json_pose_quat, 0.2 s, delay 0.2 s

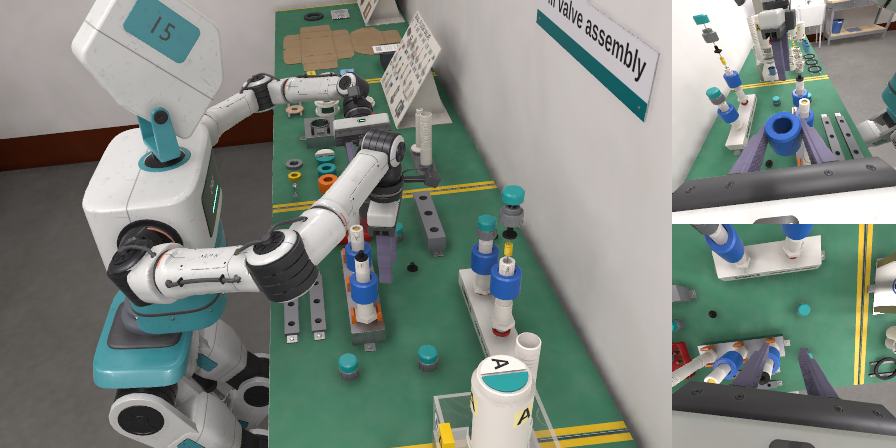R 480 -149 213, 0 0 -100, -26 -97 0, 55. L 481 110 243, 6 -83 -55, -100 -7 0, 55. Base. Camera 383 -1107 994, 0 82 -57, 99 -6 -8
{"right": {"position": [0.480, -0.149, 0.213], "rotation": [0.001, -0.992, 0.129, 0.002], "gripper": 0.055}, "left": {"position": [0.481, 0.110, 0.243], "rotation": [0.322, 0.644, -0.601, 0.348], "gripper": 0.055}, "base": [0.000, 0.000, 0.000]}

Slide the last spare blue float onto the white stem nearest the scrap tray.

{"right": {"position": [0.520, -0.191, 0.140], "rotation": [0.002, -0.998, 0.058, -0.002], "gripper": 0.056}, "left": {"position": [0.433, 0.100, 0.244], "rotation": [0.340, 0.619, -0.623, 0.335], "gripper": 0.049}}
